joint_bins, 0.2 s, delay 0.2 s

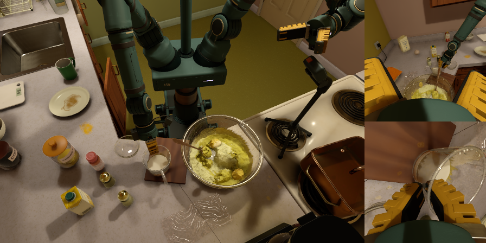R joints -13 32 -22 119 10 5 56, 561 -203 110, 42 10 -90, 86 27 43, 3. L joints 26 2 6 104 66 81 50, 490 229 488, 35 -93 -12, -90 -30 -30, 87. Torso joints 190. Camera 941 -129 836, -56 6 -83, 12 99 -1

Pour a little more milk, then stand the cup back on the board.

132 131 131 129 128 124 127 1 128 128 128 128 128 128 128 254 128
